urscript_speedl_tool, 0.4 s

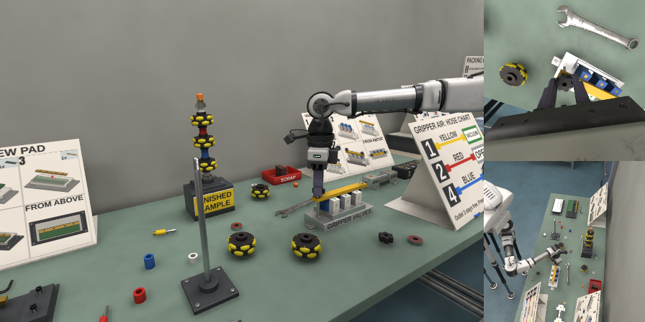R 194 279 662, 0 100 0, 37 0 93, 30. Base. Camera 1238, -1 28 96, 100 5 0

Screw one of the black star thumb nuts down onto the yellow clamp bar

speedl(in_tool([-0.002, -0.001, 0.000, -0.01, -0.01, 2.23]), a=5)
rq_move(255)
set_base([0.000, 0.000, 0.000])
